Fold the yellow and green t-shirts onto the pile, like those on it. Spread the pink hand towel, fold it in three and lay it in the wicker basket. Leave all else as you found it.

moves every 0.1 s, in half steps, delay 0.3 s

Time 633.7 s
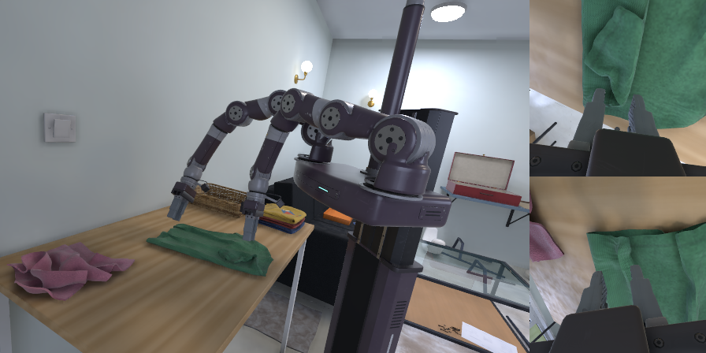C511 R431594480485586451526551582030e478487497 L502594454497595470530529591030e526477447

L502498500500500498500
hold
hold
R526492480508490499507 L491494461504486500505
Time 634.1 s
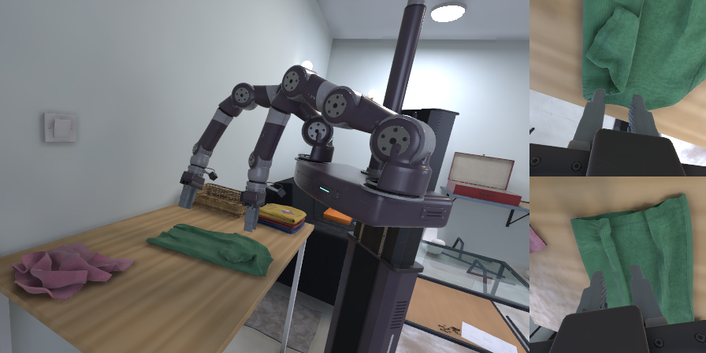C511 R437585485489593464527538589030e481474496 L502585454500599485530514595030e524466441

R547490463514478499500 L477488426508472503500
R556488452516472499500 L469486407510464503500
R558488450516472499500 L469486407510464503500
R557488454516472499500 L468488409510464505500
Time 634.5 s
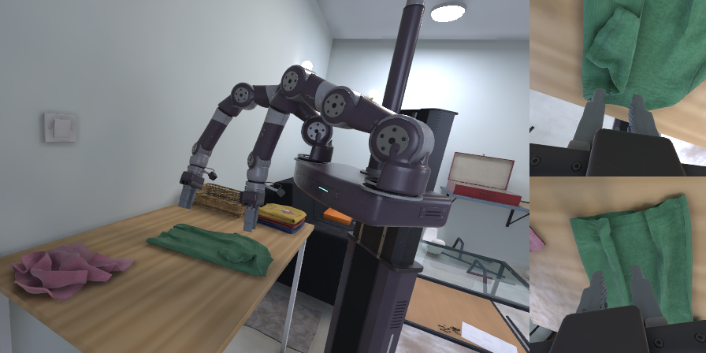C511 R440585483491594467523534591037e482471492 L500585449501599487524512596035e521463436

R555488456516472499500 L470488412508466505500
R555490456516472497500 L470486414508466505500
R555490456516472497500 L468486411508466503500
R555488454516472499500 L466490409506470502500
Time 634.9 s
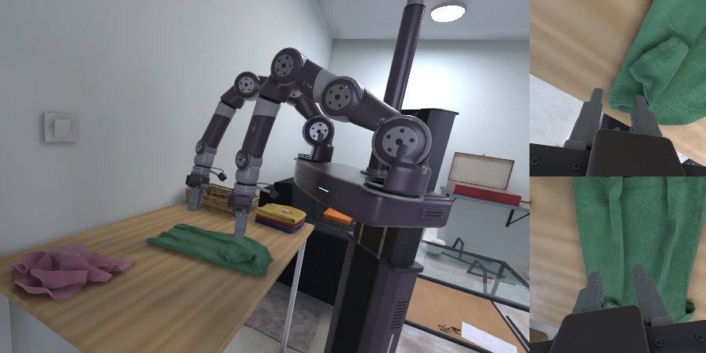C511 R451583474497597477504523597037e485464482 L494583430501600495498505600035e513459420

R554488450516472499500 L462496409502476502500
R553494436512474499500 L460498409498478504500
R552500420506474500500 L461498407496478504500
R551502409504476502500 L461498407498478502500
